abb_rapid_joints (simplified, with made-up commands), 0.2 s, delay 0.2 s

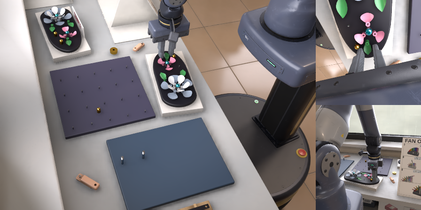R joints 19 46 108 -3 27 80, 400 -124 49, -2 -2 -100, 99 -10 -1, 22. Torso joints 540. Base. Camera 863 580 815, -35 -53 -77, -88 47 7
MoveAbsJ [19.1,46.3,107.7,-3.3,26.5,79.5], v10, fine, tool0;
g_MoveTo 21.9;
Set_torso [539.7];
Set_base [0.0,0.0,0.0];

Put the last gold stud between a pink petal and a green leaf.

MoveAbsJ [19.1,44.5,108.0,-3.2,27.9,79.4], v50, fine, tool0;
Set_base [0.1,0.2,0.0];
